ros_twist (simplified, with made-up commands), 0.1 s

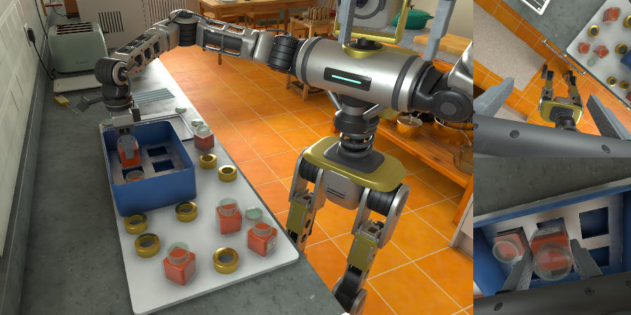R 476 -411 126, 0 0 -100, -44 -90 0, 53. L 370 162 480, 0 0 -100, 0 -100 0, 110. Base. Camera 878 343 615, -62 -56 -54, -67 74 -1

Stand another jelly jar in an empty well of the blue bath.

right_twist: {linear: {x: -0.003, y: 0.000, z: -0.023}, angular: {x: 0.00, y: 0.00, z: 0.00}}
right_gripper: {position: 0.043}
left_twist: {linear: {x: 0.000, y: 0.000, z: 0.000}, angular: {x: 0.00, y: 0.00, z: 0.00}}
left_gripper: {position: 0.110}
cmd_vel: {linear: {x: 0.000, y: 0.000}, angular: {z: 0.00}}
